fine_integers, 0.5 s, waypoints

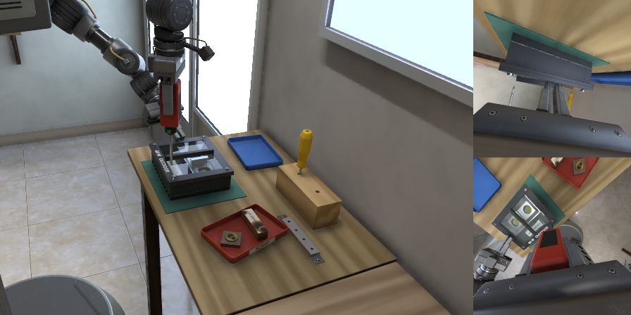R 324 -292 257, -1 0 -100, -76 -65 1, 42. L 457 -149 75, -9 -89 -45, 100 -10 0, 6. Base. Camera -219 -1026 658, 63 59 -50, 71 -70 6
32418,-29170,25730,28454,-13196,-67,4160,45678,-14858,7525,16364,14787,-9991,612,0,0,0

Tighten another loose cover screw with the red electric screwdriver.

32157,-29932,25798,28420,-13277,-18,3167,45687,-14635,6926,16454,14936,-9901,806,20,-1,-2
